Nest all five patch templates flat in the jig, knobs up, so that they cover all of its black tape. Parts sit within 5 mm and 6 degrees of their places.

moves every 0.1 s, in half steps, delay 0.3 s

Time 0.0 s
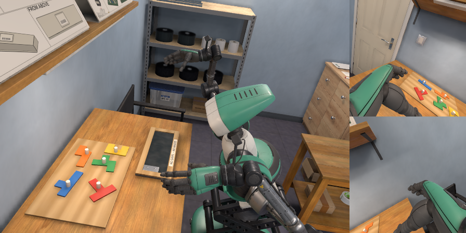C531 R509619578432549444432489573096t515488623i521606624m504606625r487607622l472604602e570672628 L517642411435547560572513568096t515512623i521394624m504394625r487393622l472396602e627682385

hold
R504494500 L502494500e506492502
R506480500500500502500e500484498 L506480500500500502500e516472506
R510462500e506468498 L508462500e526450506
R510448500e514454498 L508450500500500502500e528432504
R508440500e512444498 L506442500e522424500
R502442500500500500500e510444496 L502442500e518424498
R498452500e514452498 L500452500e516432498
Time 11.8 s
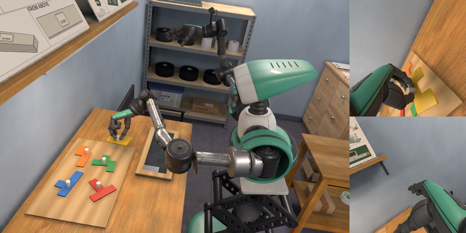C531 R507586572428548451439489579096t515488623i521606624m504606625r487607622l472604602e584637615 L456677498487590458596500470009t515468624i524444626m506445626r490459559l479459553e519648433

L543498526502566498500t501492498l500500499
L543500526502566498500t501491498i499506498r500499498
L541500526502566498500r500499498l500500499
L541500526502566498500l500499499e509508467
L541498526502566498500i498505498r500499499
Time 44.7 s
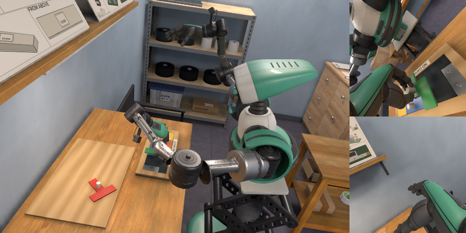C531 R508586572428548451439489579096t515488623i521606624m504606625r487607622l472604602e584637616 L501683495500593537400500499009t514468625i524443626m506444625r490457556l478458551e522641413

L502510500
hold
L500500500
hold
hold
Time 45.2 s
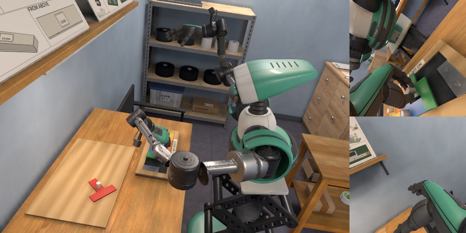C531 R507586572428548451439489579096t515488623i521606624m504606625r487607622l472604602e584637615 L502689495501593536400500502009t514468625i523443626m506444625r490458558l479459553e522643414

L500502498500492498500
L500504498500486498500
L500506498502488498500
L500506500
L500508500500498500500
L500508500
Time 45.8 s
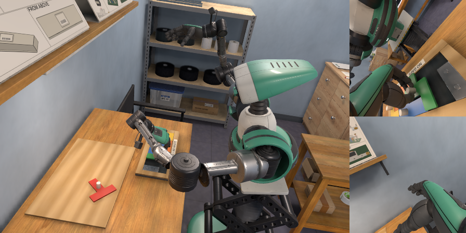C531 R507586572428548451439489579096t515488623i521606624m504606625r487607622l472604602e584637616 L502690495500593536400502495009t514468625i523443626m506444625r490458558l479459553e522644412

L500508500e498496502
L500508502
hold
L502502502
hold
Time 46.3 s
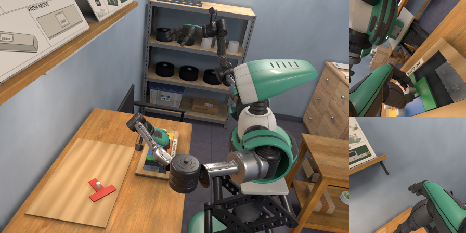C531 R507586572428548451439489579096t515488623i521606624m504606625r487607622l472604602e584637615 L502692495500593536400502494009t514468625i523443626m506444625r490458558l479459553e522645412

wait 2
Lt501497499i500502499m500501499
L500498500t500501500i500501500m500501500
L500496500i500499500m500499500
Lt500501500i500498500m500498500
L500496500t500502500i500497500m500497500
L500494500t500503500i500497500m500497500
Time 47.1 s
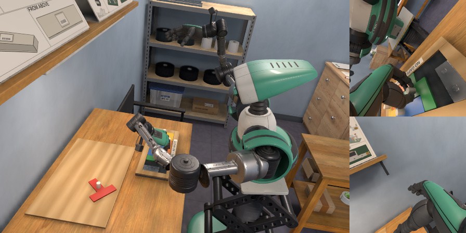C531 R507586572428548451439489579096t515488623i521606624m504606625r487607622l472604602e584637615 L502693495499593536400502494011t514469625i524443626m506444626r490458558l479459553e522644412

L500488500t501507500i500490500m500490500r500500502l500501502
L500482498t501511500i500486500m500486500r500502503l500501504
L500470498i500487500m500487500r500503504
L495462494500498500500t500504500r500502503l500500503
L484458483500490500500r500500502
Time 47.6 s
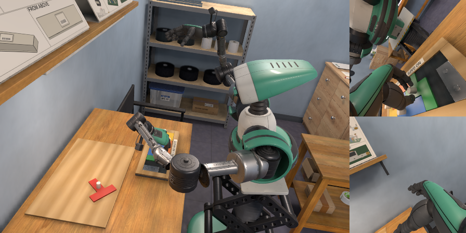C531 R507586572428548451439489579096t515488623i521606624m504606625r487607622l472604602e584637615 L502691495499593536400502494024t514475625i524436626m506436625r490458559l478460554e522644412

L471460469502482500500r500500502l500500502e509480473
L453472450502472500500r500500502e516484460
L437484434502464500500r500500502e521494452
L422492417504456502500l501501501e527500445
L413498408504450504500r500499501e529502445
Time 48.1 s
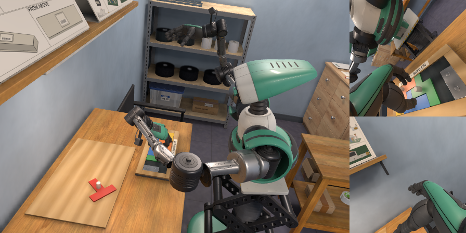C531 R507586572428548451439489579096t515488623i521606624m504606625r487607622l472604602e584637615 L498682491496593537401502486040t515481625i524425626m506426625r490461564l478460558e524640407

L408500402502446504500e527502451
L408500402502444504500e526504457
L408500404502444504500e523502466
L409502406502444504500e520500474
L413508412500448504500
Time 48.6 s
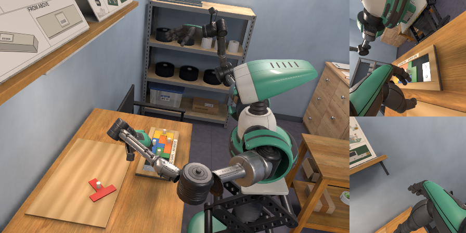C531 R507586572428548451439489579096t515488623i521606624m504606625r487607622l472604602e584637615 L478680471481592535413501450040t515481625i524425626m506426625r490460566l479461559e530640396

L422512419500454504500
L436518436500462504500
L451522452500472504500
L469520471498482502500
L485514485498490502500
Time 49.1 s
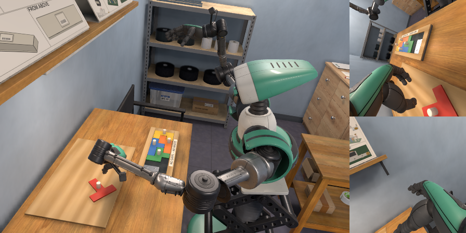C531 R507586572428548451439489579096t515488623i521606624m504606625r487607622l472604602e584637615 L453682445464590523448501415040t515481625i524425626m506426625r490460566l479461559e534642390

L495506494
L500502498
hold
hold
hold
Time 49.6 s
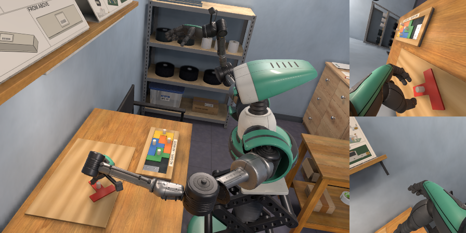C531 R507586572428548451439489579096t515488623i521606624m504606625r487607622l472604602e584637615 L447686439460590518459500409040t515481625i524425626m506426625r490460566l479461559e533643391

L500508502t500495500i500505500m500503500
L502516502t500493500i500507500m500505500
L502528502t500493500i500507500m500505500
L502532500t500493500i500507500m500505500
L500530502t500494500i500507500m500505500e500506500
L500522502t500494500i500507500m500505500e500502500
L500510500t500494499i500507499m500505499
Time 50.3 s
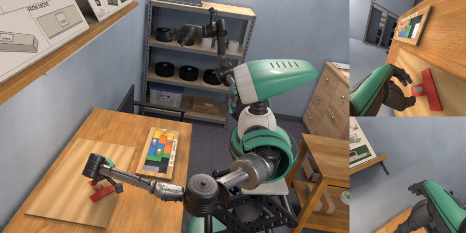C531 R507586572428548451439489579096t515488623i521606624m504606625r487607622l472604602e584637615 L448689439460590518458500409029t515475625i524431626m506430625r490460566l479461559e534644390

Lt500494499i500507499m500505499
Li500503500m500505500
Lt500499500i499501500
Li499501499m500504500
Lm500505500
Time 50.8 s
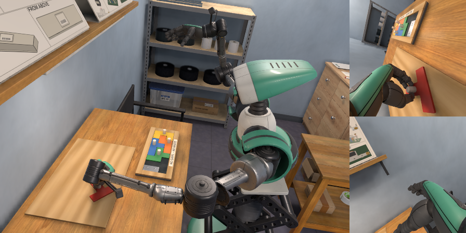C531 R507586572428548451439489579096t515488623i521606624m504606625r487607622l472604602e584637615 L447694439460590518458500409013t515467625i524440626m506438625r490460566l479461559e533645390

hold
Lm500505500
Lm500503500
Lt501493498i500503499m500501499
Lt501489497i499504499m500502498r500500497l500500498
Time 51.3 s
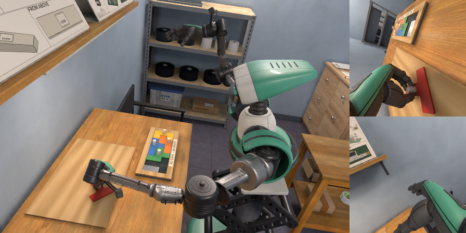C531 R507586572428548451439489579096t515488623i521606624m504606625r487607622l472604602e584637615 L447694439460590518458500409010t514468625i524440626m506444625r490460566l479461559e533645390

Lt501491497m500501498
L500498500t501492498m500502499r500500497l500500497
L500490500i499505498m500503499r500500497
L502478500r500500497l501499498
L504464502r500500497l501499498
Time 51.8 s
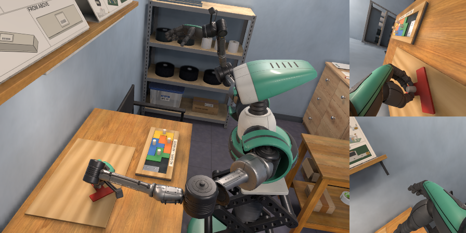C531 R507586572428548451439489579096t515488623i521606624m504606625r487607622l472604602e584637615 L448694439460590518458500409008t514466624i524440626m506445625r490460563l479461558e533645390

L507452505500498500500t501492498r500499498l500499498
L520446516500492500500l500500498
L537448529500486498500i499506499r499499498l500499498
L558460543500478496500e542476456
L576472557500470496500t501492498r499499498e550476451
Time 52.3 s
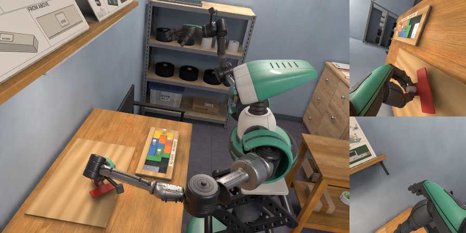C531 R507586572428548451439489579096t515488623i521606624m504606625r487607622l472604602e584637615 L448686440460590518460500409008t514466625i524440625m506446625r491460560l479460554e535642388

L593486573500462496500t501491498i499506498l500500499
L607496584499458494500m500503498r500499499
L613498590499456494500t501491497r500499499l500500499
L615500587501456494500r500499499
L609502584501458494500
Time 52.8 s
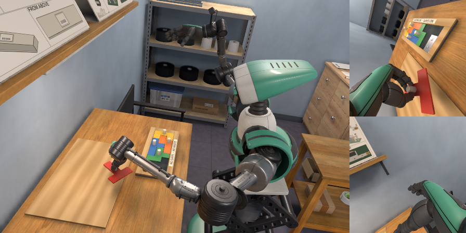C531 R507586572428549451439489579096t515488623i521606624m504606625r487607622l472604602e584637615 L463679452458591508480499402007t514465625i524440626m506446625r490459557l478459552e544638379

L596508575501462494500e489474511
L576520561501470494500
L557528545504476496500
L537536529502484496500
L521536514
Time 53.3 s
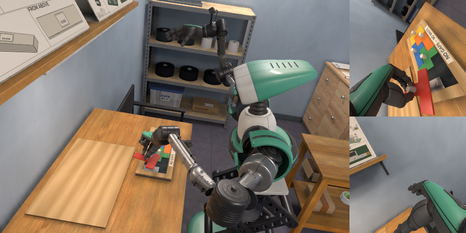C531 R508586572428548451439489579096t515488623i521606624m504606625r487607622l472604602e584637615 L491679473462592493517500402007t514465624i524440626m506446625r490458556l478459551e548633377

L509530505
L502520502502498500500
L500512500
L500504500500500500500
hold
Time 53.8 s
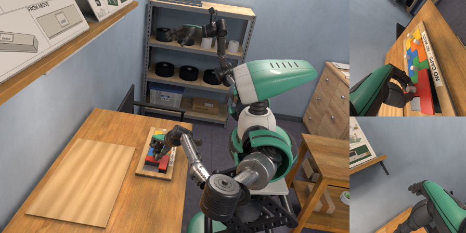C531 R507586572428549451439489579096t515488623i521606624m504606625r487607622l472604602e584637615 L500688480465593490529500404007t514465624i524440626m506446625r490458556l478459551e544634380

hold
L500500496504496496500
L497504494505492493500
L498506496505492493500
L500508498
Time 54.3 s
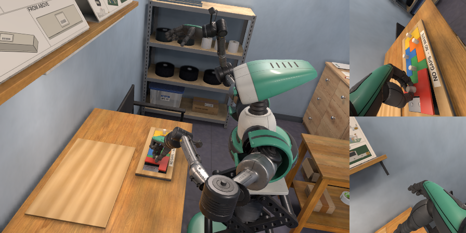C531 R507586572428548451439489579096t515488623i521606624m504606625r487607622l472604602e584637615 L500689480465593490529501404007t514465624i524440626m506446625r490458556l478459551e544634380

L500508500t502491498i499507498m500502500r500499499l500499499
L500510500500498500500
L500508500
L502506500
L502504500
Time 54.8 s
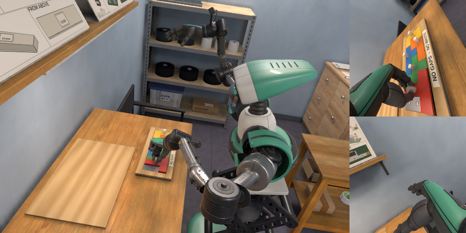C531 R507586572428548451439489579096t515488623i521606624m504606625r487607622l472604602e584637615 L500691479469595491533502406007t514465624i524440626m506445625r490457556l478458551e544635379

L500504500
hold
hold
hold
Lt501496499i499504499m500501499
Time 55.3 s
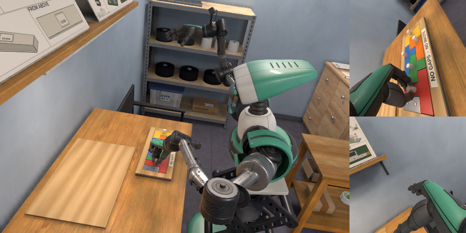C531 R507586572428548451439489579096t515488623i521606624m504606625r487607622l472604602e584637615 L500693479469595491534502406007t514465625i524440626m506446625r490457556l478458551e544636380

L500498500t500501500i500501500m500501500
L500496500i500499500m500499500
Lt500501500i500498500m500498500
L500496500t500502500i500497500m500497500
L500494500t500503500i500497500m500497500
L502484500t500507500i500493500m500489500r500502504l501502503
L502470500t501511500i500489500m500485500l500501503e504482500
L502450500t501515499i500485499m500482500r500502507l501503504
